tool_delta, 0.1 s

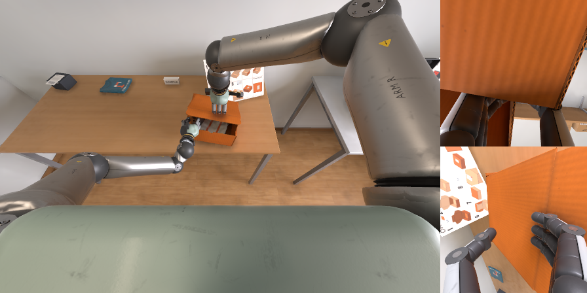R 0 511 533, 1 90 44, -6 44 -90, 57, tips 0 -38 145, 23 37 147, 0 37 147, -23 36 147. L -153 628 536, 0 22 98, -100 2 0, 0, tips 0 9 144, 23 -7 146, 0 -7 146, -23 -7 145. Base. Head 0 60. Camera 1621, 0 87 49, 100 0 0

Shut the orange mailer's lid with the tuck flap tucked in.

R500504499501501499501t500500500i500500500m500501500r500513501 L499500500500500500500t500487494i500504498m500506497r500508497 B500500500
